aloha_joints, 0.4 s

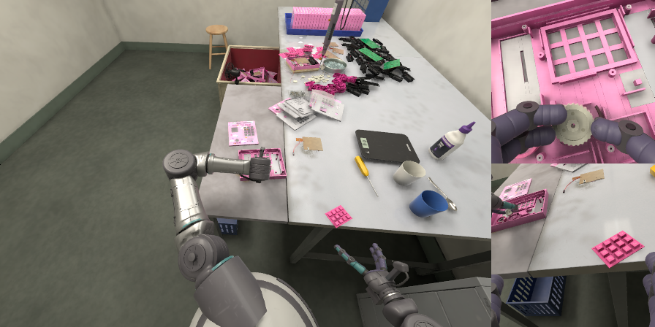R joints 138 49 47 141 18 18 20, 304 -25 126, 50 77 -39, 78 -60 -19, 83, tips 0 -50 96, 8 49 97, -8 49 97. L joints 111 78 67 122 53 86 -10, 345 358 25, 43 45 -78, 59 -80 -13, 16, tips 0 16 84, 8 -9 84, -8 -14 85. Torso joints 129. Camera 28 57 610, 39 47 -79, 77 -64 0
[1.930, 1.361, 1.165, 2.136, 0.926, 1.500, -0.167, 0.19, 0.000, 0.016, 0.084, 0.008, -0.009, 0.084, -0.008, -0.014, 0.085, 2.415, 0.851, 0.821, 2.465, 0.316, 0.320, 0.341, 1.00, 0.000, -0.050, 0.096, 0.008, 0.049, 0.097, -0.008, 0.049, 0.097, 0.129]

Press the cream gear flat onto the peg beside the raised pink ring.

[1.943, 1.337, 1.181, 2.005, 1.127, 1.474, -0.295, 0.15, 0.000, 0.014, 0.083, 0.008, -0.010, 0.084, -0.008, -0.011, 0.083, 2.414, 0.851, 0.821, 2.465, 0.316, 0.319, 0.341, 1.00, 0.000, -0.050, 0.096, 0.008, 0.049, 0.097, -0.008, 0.049, 0.097, 0.129]
